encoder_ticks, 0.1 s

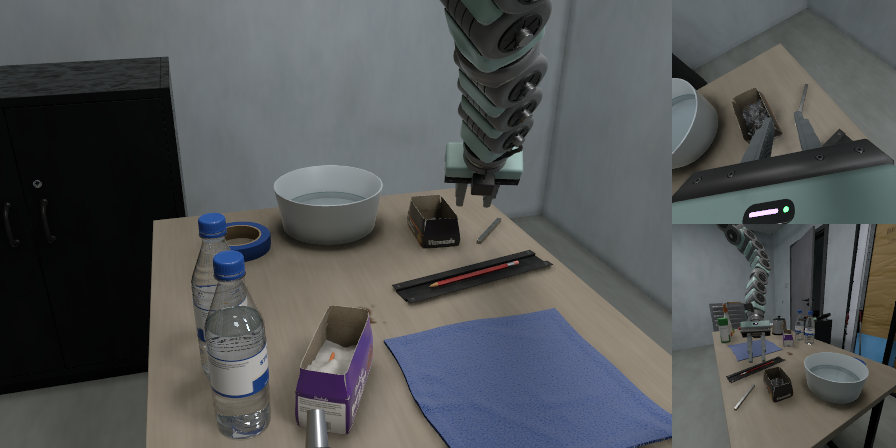R joints 43 -11 -21 20 -6 -5 129, 484 12 863, 62 -24 -75, -36 -93 0, 34. Torso joints 585. Base. Camera -414 472 1284, 88 -22 -43, -24 -97 -1
2540,1927,1804,2279,1981,1991,3512,34,585,0,0,2048

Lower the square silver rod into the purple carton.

2704,1918,1773,2256,1891,2013,3492,34,585,0,0,2048
